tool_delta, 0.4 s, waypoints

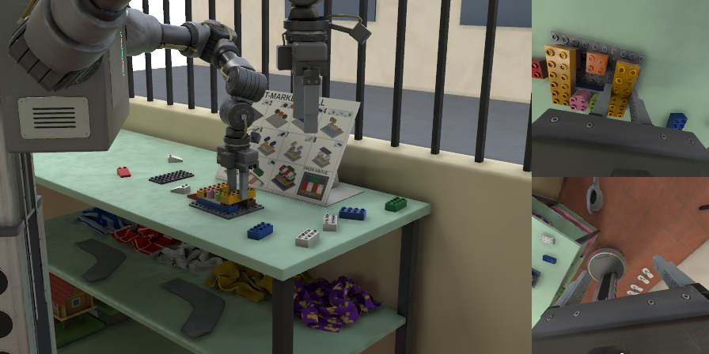R 62 197 1031, 0 100 0, 9 0 -100, 110. L -73 510 1631, 0 100 0, 70 0 -71, 31. Base. Camera 560, 0 27 96, 100 0 0

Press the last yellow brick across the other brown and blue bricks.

L499501502500500500471 B500500500
